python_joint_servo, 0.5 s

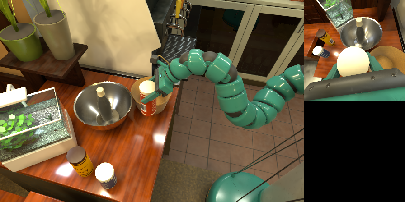R joints -3 16 -28 29 -53 -36 -27, 735 -8 237, 67 18 -72, 26 -97 0, 66. Torso joints 747. Camera 575 499 824, 16 -62 -77, -97 -26 0
arm.servo_j([-0.060, 0.275, -0.497, 0.498, -0.923, -0.636, -0.471])
arm.gripper.move(0.066)
torso.move(0.747)

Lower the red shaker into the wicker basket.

arm.servo_j([0.125, 0.286, -0.480, 0.481, -0.868, -0.637, -0.410])
arm.gripper.move(0.056)
